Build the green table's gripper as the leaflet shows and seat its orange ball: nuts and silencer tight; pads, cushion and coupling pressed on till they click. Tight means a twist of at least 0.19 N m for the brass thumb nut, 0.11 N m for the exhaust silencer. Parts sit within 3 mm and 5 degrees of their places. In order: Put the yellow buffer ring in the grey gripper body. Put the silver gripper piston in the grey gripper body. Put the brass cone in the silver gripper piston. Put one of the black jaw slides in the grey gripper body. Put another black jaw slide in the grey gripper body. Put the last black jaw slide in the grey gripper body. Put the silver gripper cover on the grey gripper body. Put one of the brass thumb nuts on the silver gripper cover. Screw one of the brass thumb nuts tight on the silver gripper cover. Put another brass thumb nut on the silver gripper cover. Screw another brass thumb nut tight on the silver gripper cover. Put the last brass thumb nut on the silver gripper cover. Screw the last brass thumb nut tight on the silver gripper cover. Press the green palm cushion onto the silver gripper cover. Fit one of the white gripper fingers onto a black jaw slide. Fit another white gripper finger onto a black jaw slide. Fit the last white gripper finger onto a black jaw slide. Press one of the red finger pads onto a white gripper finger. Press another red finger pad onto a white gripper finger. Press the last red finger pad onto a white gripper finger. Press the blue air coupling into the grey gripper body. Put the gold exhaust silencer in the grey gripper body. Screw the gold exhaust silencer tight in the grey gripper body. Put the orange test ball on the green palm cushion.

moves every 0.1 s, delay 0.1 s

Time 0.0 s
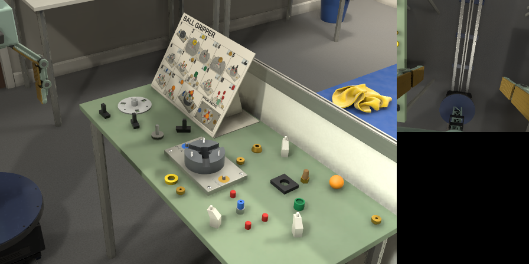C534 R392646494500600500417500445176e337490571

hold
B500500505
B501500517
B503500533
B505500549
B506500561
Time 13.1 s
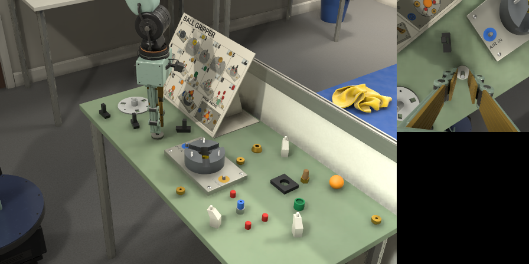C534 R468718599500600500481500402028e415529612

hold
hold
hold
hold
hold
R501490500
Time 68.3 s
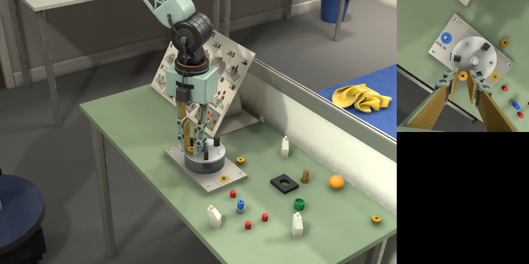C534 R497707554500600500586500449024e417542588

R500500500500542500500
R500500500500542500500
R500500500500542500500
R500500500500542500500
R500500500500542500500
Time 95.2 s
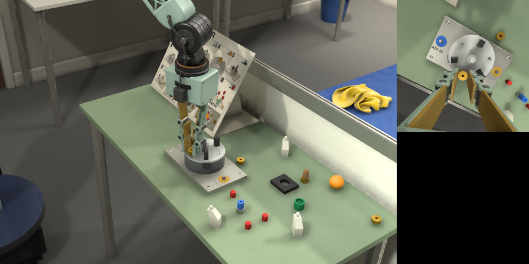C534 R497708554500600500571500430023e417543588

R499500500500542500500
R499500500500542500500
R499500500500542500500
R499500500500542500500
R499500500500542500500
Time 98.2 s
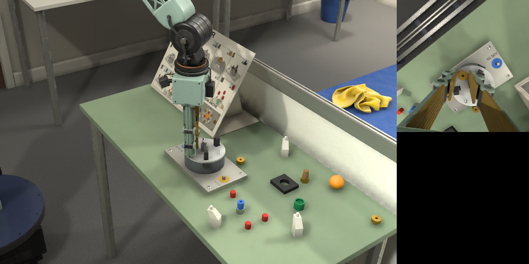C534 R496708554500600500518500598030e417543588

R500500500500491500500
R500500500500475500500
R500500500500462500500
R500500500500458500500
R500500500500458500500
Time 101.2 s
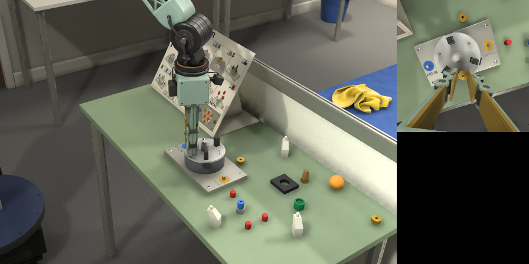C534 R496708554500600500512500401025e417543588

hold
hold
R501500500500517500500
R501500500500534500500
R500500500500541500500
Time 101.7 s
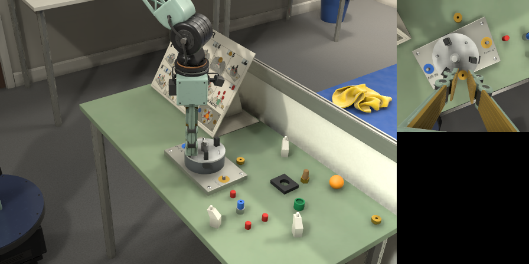C534 R496708554500600500495500400024e417543588

R500500500500541499500
R500500500500541499500
R501500500500541500500
R501500500501541501500
R500500500500542500500
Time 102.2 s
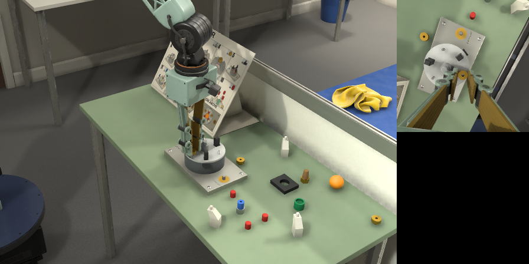C534 R496708554500600500428500431024e417543588

R500500500499542499500
R500500500499541499500
R500500499501541500500
R500500499502541500500
R500500500500542500500
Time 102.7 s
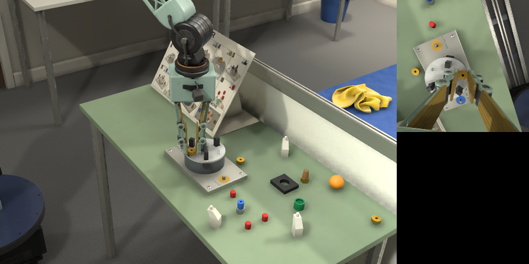C534 R497708554500600500400500500024e417543588

R500500500499542500500
R500500500499541500500
R499500500501541499500
R499500500501542499500
R500500500500542500500
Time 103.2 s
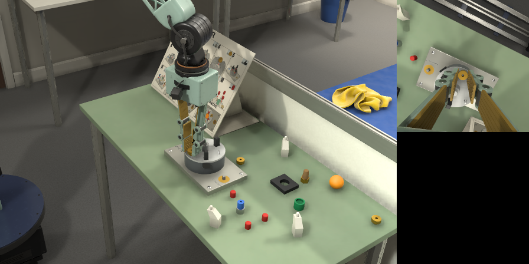C534 R497708554501600500428501569024e417543588

R500500500500542501500
R500500500500543501500
R500500500500543500500
R500500500500542499500
R500500500500532499500
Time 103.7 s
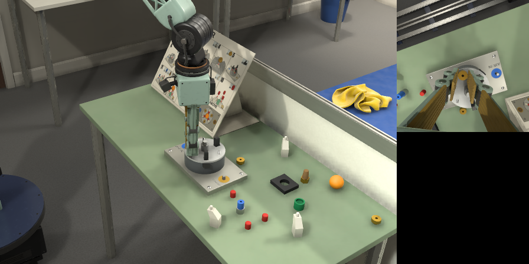C534 R497708554500600500495500600024e417543588

R500500500500517500500
hold
hold
R500500500500501500510
R500500500500501499505
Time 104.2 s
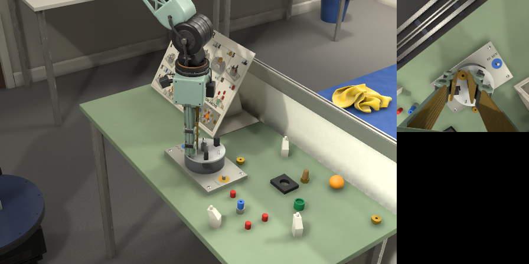C534 R497708554500600500517500598024e417543588

hold
R500500500500500500500
R500500500500497501500
R500500500500483500500
R500500500500467500500
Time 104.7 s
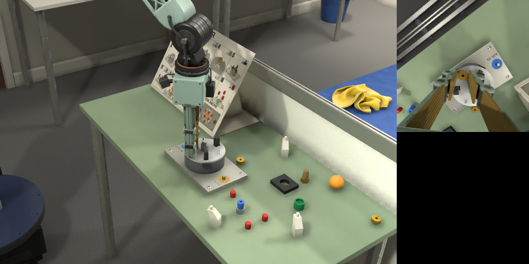C534 R497708554500600500514500599029e417543588

R500500500500459500500
R500500501500457500500
R500500500500457500500
R500500500500458500500
R500500500500458500500
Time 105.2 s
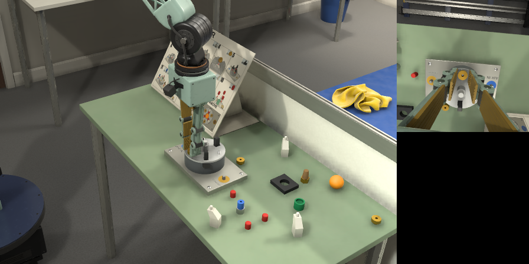C534 R497708554500600500442500582029e417543588

R500500500500458500500
R500500500500458500500
R500500500500458500500
R500500500500457500500
R500500500500458500500
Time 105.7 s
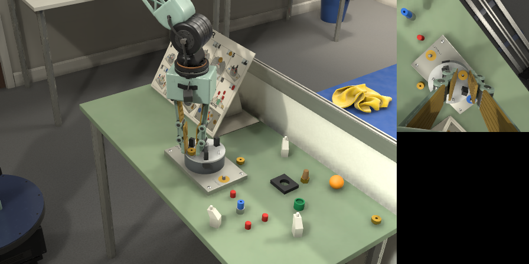C534 R497708554500600500402500518029e417543588

R500500500500458500500
R499500500500458500500
R500500500500458500500
R500500500500458500500
R500500500500458500500
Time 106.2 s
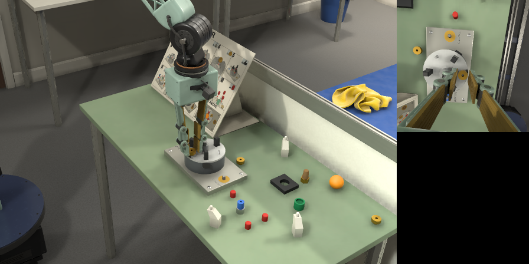C534 R497708554500600500418500443029e417543588

R500500500500458500500
R500500500499459500500
R500500500499472500500
R500499500500488500500
R500500500
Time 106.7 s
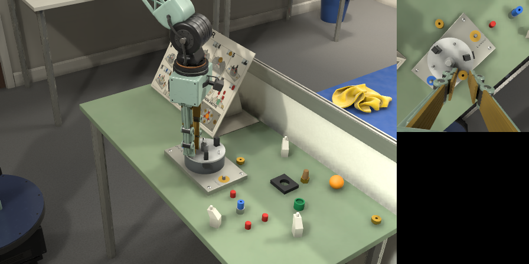C534 R497708554500600500468500405029e417543588

R500500500500501500484
hold
hold
hold
hold
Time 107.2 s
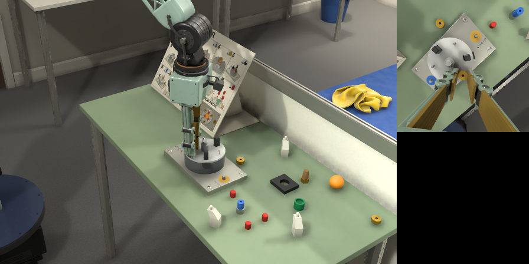C534 R497708554500600500468500405024e417543588

hold
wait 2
R500500500500517500500
R500500500500534500500
R500500500500543500500
R500500500500486500500
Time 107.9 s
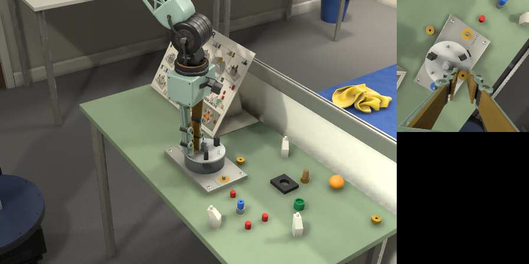C534 R497708554500600499441500419024e417543588

hold
hold
hold
hold
R500500500500517501500
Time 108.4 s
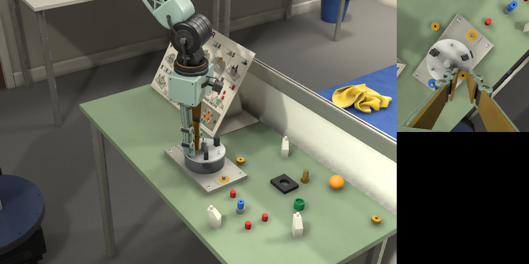C534 R497708554501600500458500409023e417542588

R500500500500534501500
R500500500500498500500
hold
hold
hold
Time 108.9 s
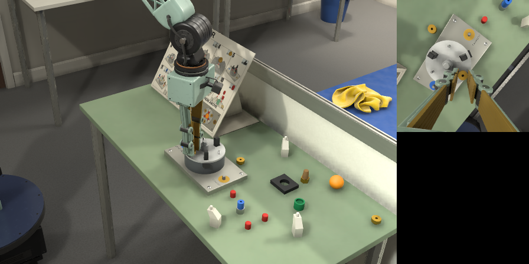C534 R497708554501600500453500412023e417543588

hold
R499500500500517500500
R499500500500534500500
R500500500500542500500
R500500499500539500500
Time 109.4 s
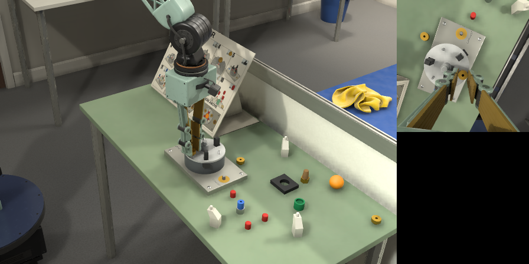C534 R496708554500600500428500431024e417542588

R500500499500524500500
R500500500500510500500
hold
hold
R499500500500500500510
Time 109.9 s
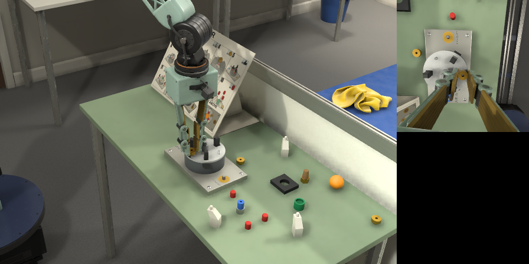C534 R497708554500600500411500454024e417543588

R499500500500500500506
hold
hold
hold
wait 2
R500490500
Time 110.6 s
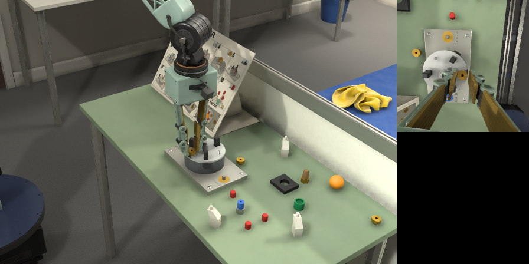C534 R496708554500600500411500454030e417542588

R502480500500499501511
R509470502500492501500
R518472504500484501500
R527480507500475500500
R532491508500469500500
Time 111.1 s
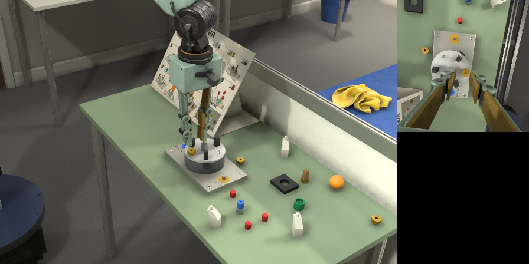C534 R500698555500600499417500444041e415539590

R534501509500465501500
R533504508500465500500
R531507508500465499500
R528509507500465499500
R528512507500465499500
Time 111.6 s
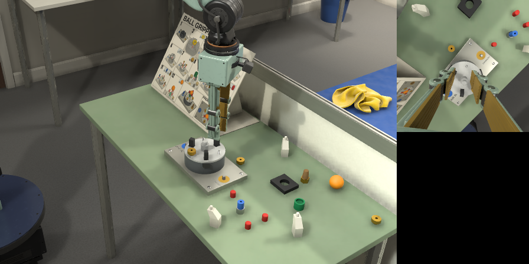C534 R516696559499600500464499407041e423549594

R527515507500466499500
R524519506500466499500
R522524505500466498500
R517532504500467498500
R512536503500470499500
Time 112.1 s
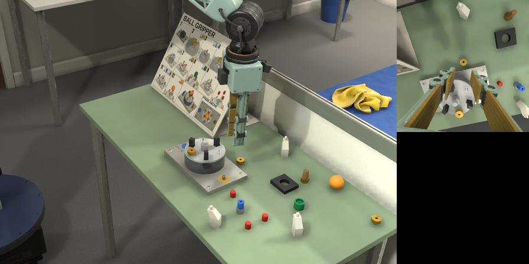C534 R530705563498600500527500404041e432565596

R506533501500479499500
R503525500500488498500
R501513500
hold
hold
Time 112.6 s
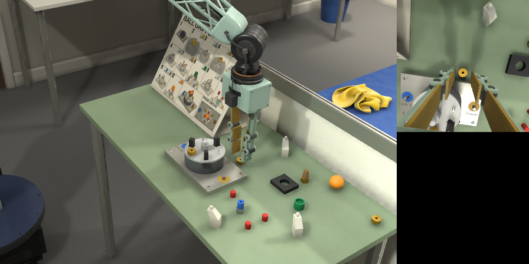C534 R533719563499600500557501418041e436577595

hold
R499506500
R500510501
R500513501
R500510500
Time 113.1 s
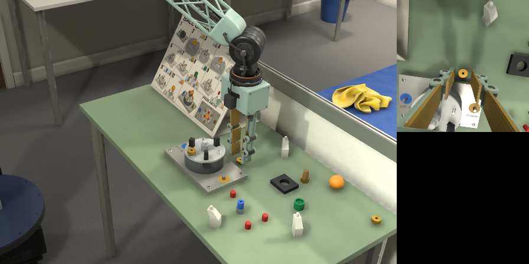C534 R533721563500600500557500418041e436577595

R500506500
hold
R500500500500499500500
R500500500500499500472
R500500500
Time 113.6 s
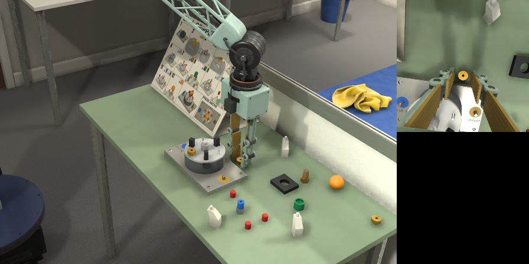C534 R533724564500600500557500418041e437579595

hold
hold
hold
hold
hold
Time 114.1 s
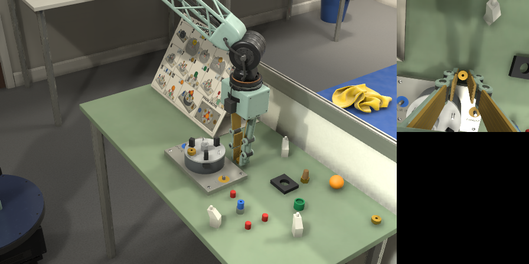C534 R533723564500600500557500418024e437579595

hold
R500491500
R500481500500498500500
R499469500500488500500
R498466500500477500500
R496467501500471501500
R495472502500468501500
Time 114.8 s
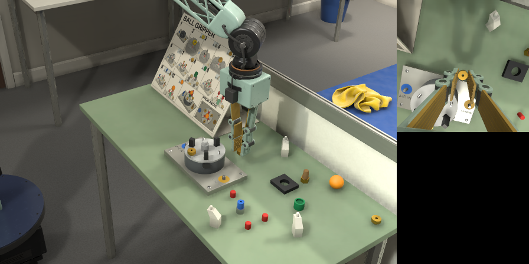C534 R533713564501600499571499429024e434571596

R493476503501467501500
R490478503501467501500
R487482503500467501500
R485485504500467501500
R482488505500467501500
